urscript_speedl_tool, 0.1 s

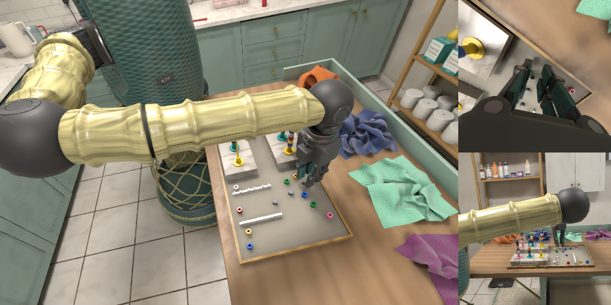R 158 511 353, 0 100 -1, 50 -1 -86, 21. Camera 1383, -8 75 66, 99 11 0

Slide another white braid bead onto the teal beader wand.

speedl(in_tool([-0.003, 0.000, 0.057, 0.00, 0.00, 0.00]), a=5)
rq_move(207)
